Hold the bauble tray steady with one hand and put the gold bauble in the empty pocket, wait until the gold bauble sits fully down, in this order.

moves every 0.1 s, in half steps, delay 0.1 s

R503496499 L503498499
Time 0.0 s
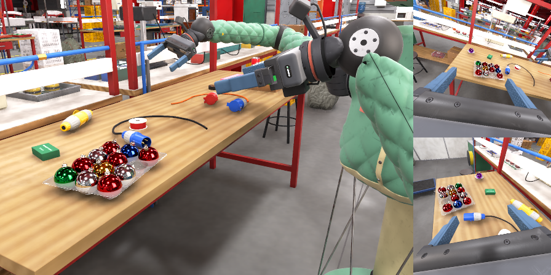C519 R461541569432547444429476566110e591529685 L512525409416530545546497589110e614606328

R503492499 L503492499
R503478499e490486498 L503480499e496484503
R503462499e490470498 L503464499e498468504
R504448500e489460499 L505450498e496456503
R505442498e487462499 L505444498e491452500
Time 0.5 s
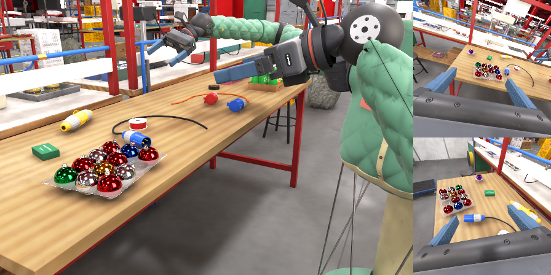C519 R460536569432547444429476566110e591525685 L512520409416530545546497589110e613602328

R503450499e486466498 L503450499e493458501
R501456498e487464499 L501456498e496462503
R501456498e488462497 L503458499e498462504
R503460499e490462498 L504460500e501464503
R504472500e492466498 L504474500e506476505
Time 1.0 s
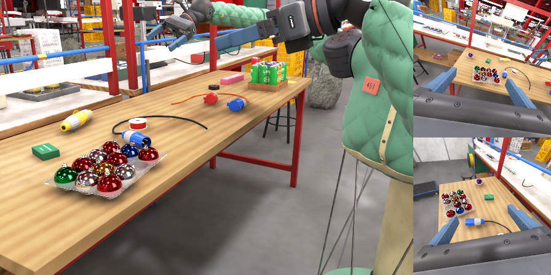C519 R460524569432547444429476566110e590514685 L512507409416530545546497589110e613590328

R504486500
hold
hold
hold
hold
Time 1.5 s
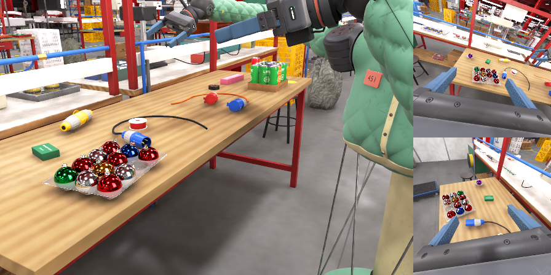C519 R460522569432547444429476566110e591509685 L512505409416530545546497589110e614586328

R501504489501502498483 L492504507496504498494
R496514480503502495466 L477516520494508495488
R490526469502502490500 L460532534491512491500
R486534463503504488477 L447542544489514490494
R485540456504504491500 L439546551489514490500
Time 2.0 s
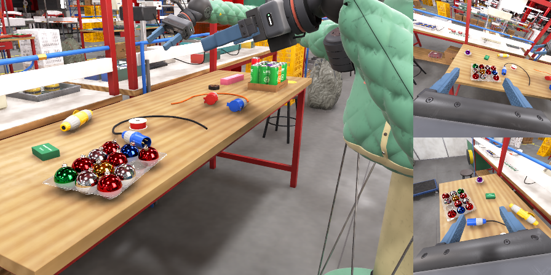C519 R459526565434552446429479567066e585511684 L505511415421536549552499585092e609586330

R486542454504504491483 L435550554489512490494
R485544451502504490500 L434552556489514490500
R486546449503504488483 L434552557489514490494
R486546449503504488500 L434554556489514490500
R484544449502504490484 L432556557489514490494
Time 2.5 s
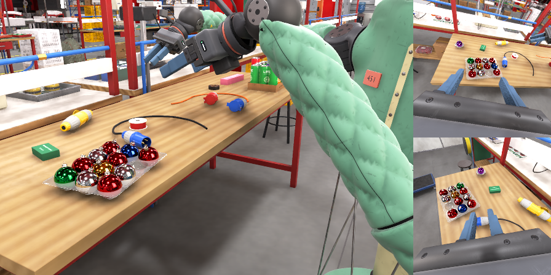C519 R453540552437560450430484569025e567521679 L486526430431549554563502578080e593586339

R483544450504504491500 L433556555489514490500
R485546451505504489492 L434554556489514490497e438502553
R486548449503504488500 L433556555489514490500e437500555
R483548450502504490500 L433558555489514490500e440498554
R483546452504504491500 L435558554489512490500e442494554
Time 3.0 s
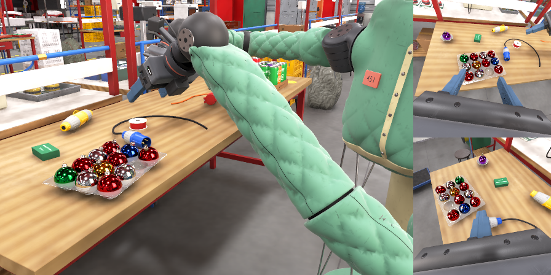C519 R448553539442568454431489571000e549534669 L466542446444561557573504568071e577585352

R485544451504504491500 L435558554488512492500e443492557
R487546452503506488500 L436558552488514492500e444490558
R485548451503504488500 L437560550489514490500e445490562
R485548451502504490500 L437562550487514490500
R486546454504504491500 L438564548489512490500
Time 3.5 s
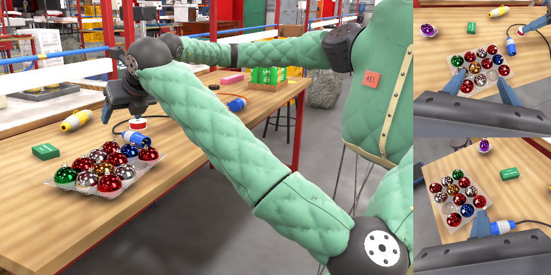C519 R442567526448575459433494574000e534546658 L448560461458572556582503557071e563583366

R487546457504504491500 L443562546488512492500
R488544459502504490500 L449562543488514492500
R491536467503504488500 L460552534489514490500
R495528473505504489500e468518461 L468540525489512490500
R498520481503504493500 L480528515490510493500
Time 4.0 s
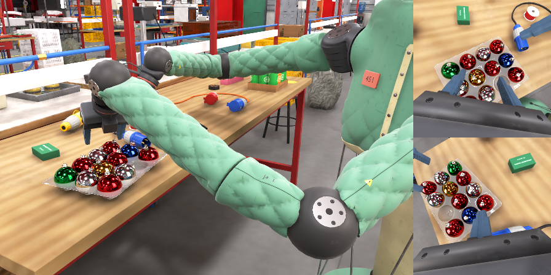C519 R438580515455581463435499576000e524555646 L433577473473581552589501545071e551578382

R500510487502502496500 L489518510493506497500
L496506503496502498500
L502500501
R502496501
hold
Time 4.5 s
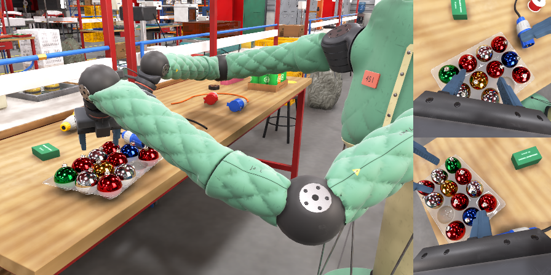C519 R438583513457583464436499577000e521556642 L431581475477584550591500542071e547575386

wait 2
R503494499 L503494499
hold
R504494497 L505494498
hold
L503496499
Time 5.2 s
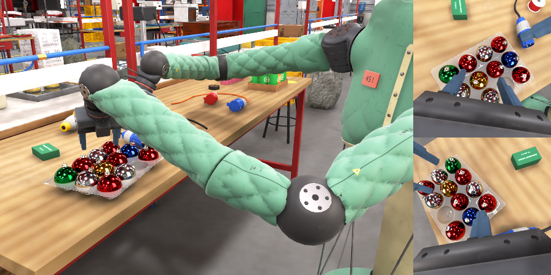C519 R438582513457583464436499577000e521556642 L431581475477584550591500542071e547575386

hold
R502510501499502497500
R501534503
R501550503
R502554501
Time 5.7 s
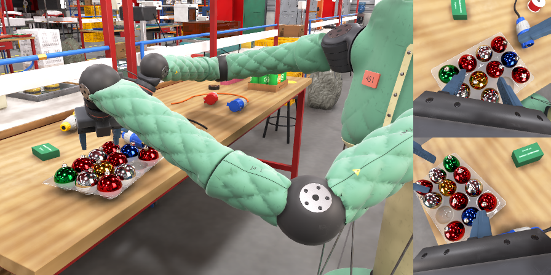C519 R438586513457583464437501577000e521557643 L431581475477584550591500542071e547575386

R504546500
R503530499
R503516499
R503506499
hold
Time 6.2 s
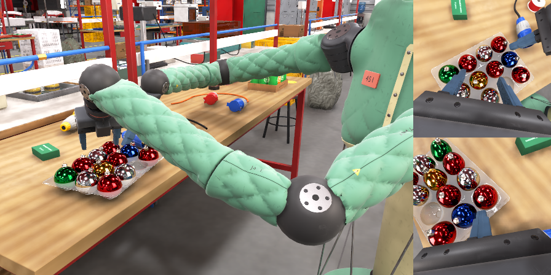C519 R438597513457583464437501577000e523561643 L431581475477584550591500542071e547575386

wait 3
R503498499
R501500498
R502500496
hold
hold
R503502499
L503510499
R503500499 L500532500
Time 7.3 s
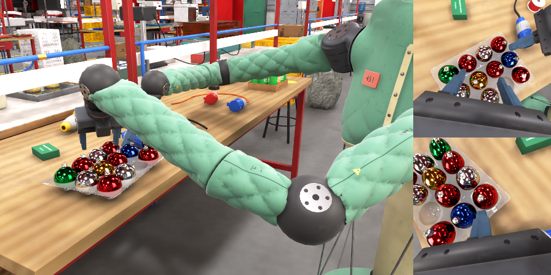C519 R438598513457583464437501577000e523561643 L431581475477584550591500542071e547575386

L500548500e504530520
L502556501
L503550499
L503536499
L503522499
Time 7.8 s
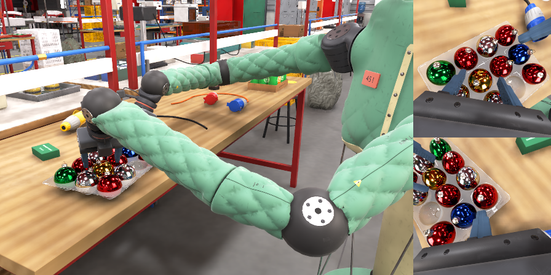C519 R438598513457583464437501577000e523561643 L431595475477584550591500542071e550581388

R503498499 L503512499
L503504499
R503500499
L503496499502502501497
L501496498502502501496
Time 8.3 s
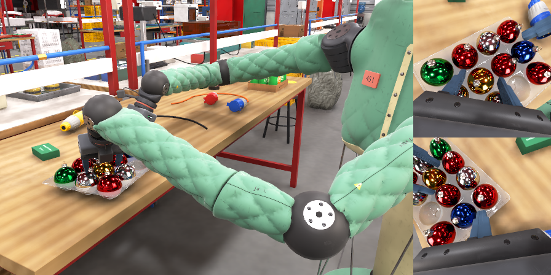C519 R438598513457583464437501577000e523561643 L431598475477584550591500541071e550583388

L501496498500500500500
L503496499500500500497
hold
L503498499500500500497
L503496499
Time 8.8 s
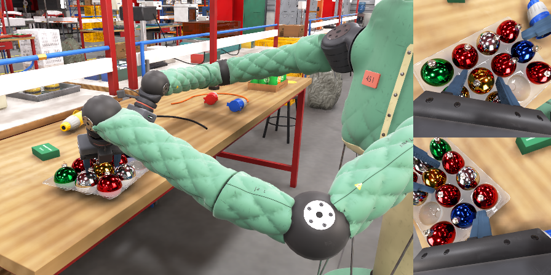C519 R438598513457583464437501577000e523561643 L431598475478583550591500541061e550583388

L503496499500500500497
hold
L503496499500500500497
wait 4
L503478499
L503460499
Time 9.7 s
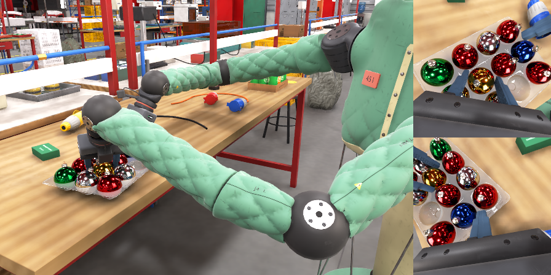C519 R438598513457583464437501577000e523561643 L431596475478584550591500541059e550583388

L506440501
L515434505
L532438513
L547450522e501500498
L560470528e508514497
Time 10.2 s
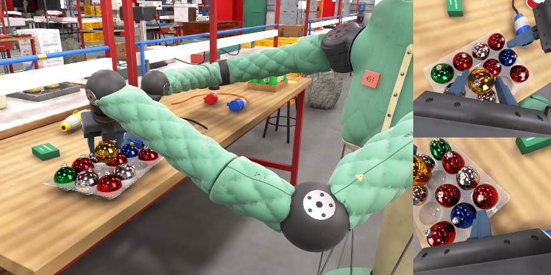C519 R438598513457583464437501577000e523561643 L435583477478584550591500541059e549578386

L566492529500498500500e516526494
L563516525
L555534523500500500500
L536550517
L521556507
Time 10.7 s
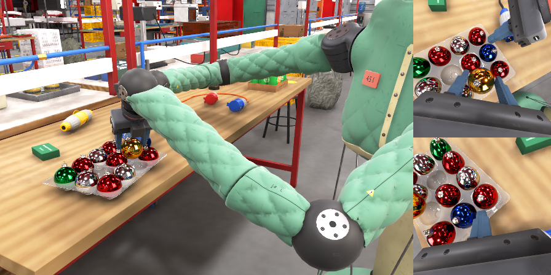C519 R438598513457583464437501577000e523561643 L451586484477584550591500542059e554584382

L508548502
L504536500
L503524499
L503514499
hold
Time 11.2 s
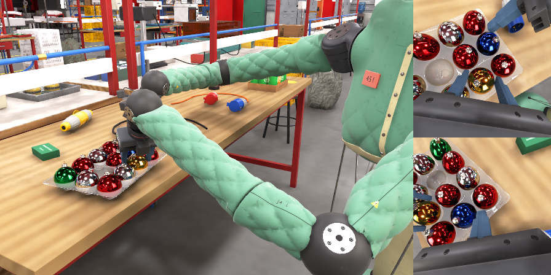C519 R438598513457583464437501577000e523561643 L452597484477584550591500542059e558590381

hold
hold
L503496499500500500513
hold
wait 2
L503472499
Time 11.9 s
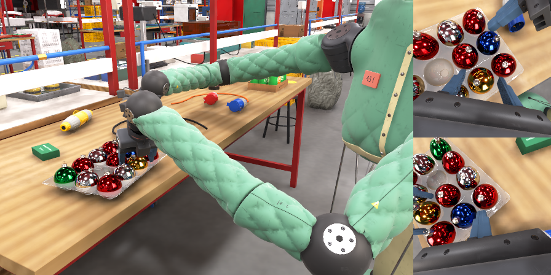C519 R438598513457583464437501577000e523561643 L452598485477584550591500542072e558591381

L504426497e478472510
L508400488e477462502
L514404474
L515432472
L509466485
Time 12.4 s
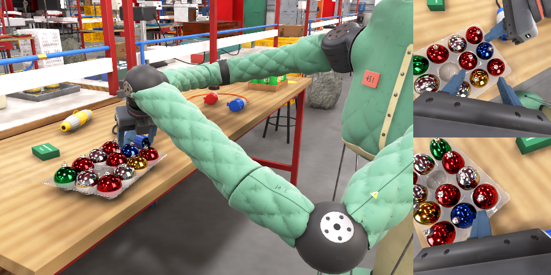C519 R438598513457583464437501577000e523561643 L453580482477584550591500542072e555583379

hold
hold
hold
hold
hold
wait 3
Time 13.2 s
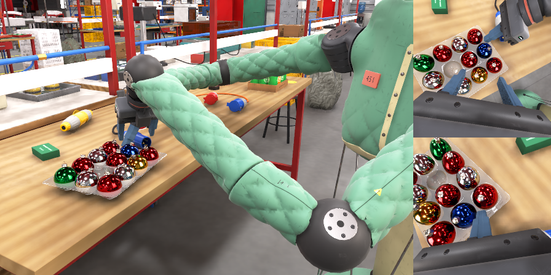C519 R438598513457583464437501577000e523561643 L454576480477584550591500542072e555582378

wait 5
R503484499 L512488497
R503466499 L522480495
R505442498 L536470490
R511428501500500500540 L546466486
R523420508500500500540 L558464480
R535420514500500500540 L563468479
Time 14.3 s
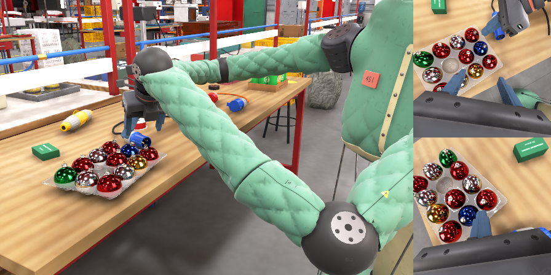C519 R438588513457583464437501577000e522558643 L461571478477584550591500542072e557581374

R551424519500500500540 L564470477
R562434524500500500540 L561474478e522510477
R565448526500500500538 L550480479
R565458526 L539486483
R560466523 L530488488
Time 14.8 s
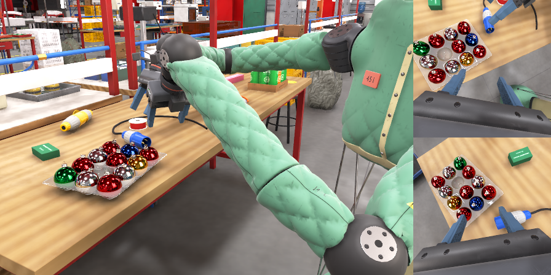C519 R452570519457583464437501577080e527550651 L476565472477584550591500542072e563582365

R547474517e518478519 L521492492
R533482513
R523486508
R514492504
hold
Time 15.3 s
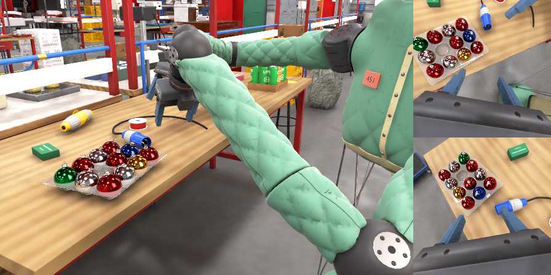C519 R463564524457583464437501577080e534544658 L480563470477584550591500542072e565582363

hold
hold
hold
hold
hold
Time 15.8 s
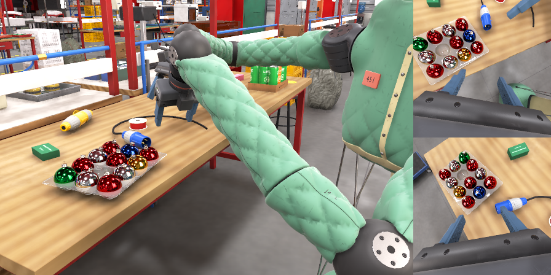C519 R463564524457583464437501577080e534543658 L480563470477584550591500542072e565582363

hold
hold
hold
hold
hold
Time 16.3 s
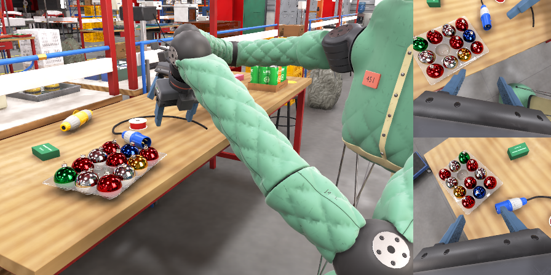C519 R463564524457583464437501577080e534543658 L480563470477584550591500542072e565582363

hold
hold
hold
hold
hold
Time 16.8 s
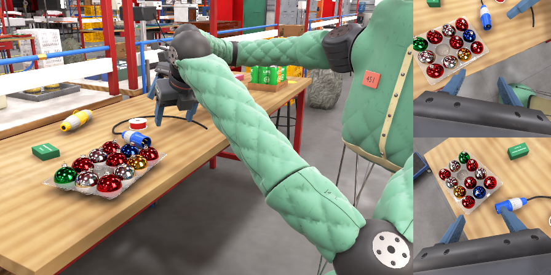C519 R463564524457583464437501577080e534543658 L480563470477584550591500542072e565582363

done
